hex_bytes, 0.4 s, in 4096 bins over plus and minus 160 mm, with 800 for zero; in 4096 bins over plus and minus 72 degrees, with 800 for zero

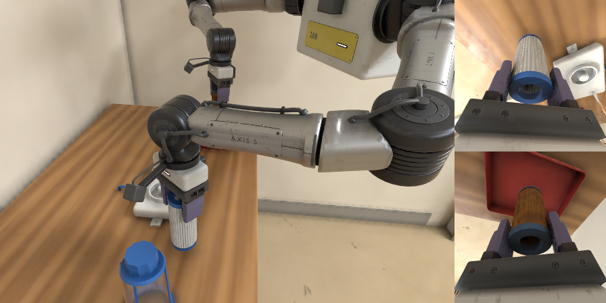R -12 374 937, 0 100 0, -38 0 93, 53. L -71 392 425, 0 100 0, -69 0 72, 53. Base. Camera 529, 2 54 84, 100 -4 0

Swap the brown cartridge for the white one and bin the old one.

80780A8048008008008926B3BA16B780080080089B800800800
